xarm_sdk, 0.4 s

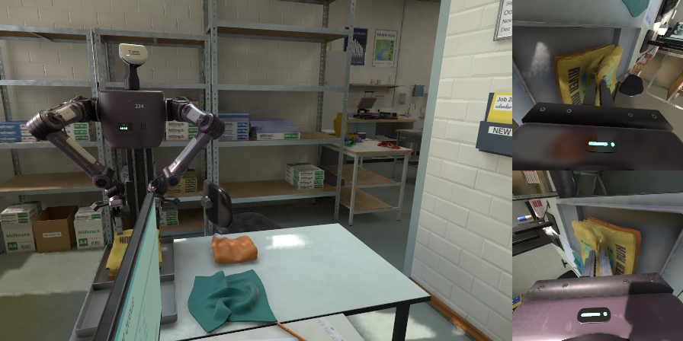R 485 -43 110, 78 13 -61, -62 0 -79, 6. L 484 74 110, 78 -14 -62, 62 0 78, 7. Base. Camera 1755 164 662, -94 25 -24, 26 97 2
right.set_servo_cartesian([484.6, -42.6, 110.2, -127.9, 4.7, -83.8])
right.set_gripper_position(50)
left.set_servo_cartesian([484.5, 74.5, 110.1, 128.2, 4.8, 83.7])
left.set_gripper_position(54)
base.move(0.0, 0.0, 0.0)

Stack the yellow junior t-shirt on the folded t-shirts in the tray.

right.set_servo_cartesian([470.1, -43.6, 76.1, -123.0, 4.5, -83.4])
right.set_gripper_position(35)
left.set_servo_cartesian([470.3, 73.2, 75.5, 123.2, 4.2, 83.3])
left.set_gripper_position(48)
base.move(0.1, 0.0, 0.0)
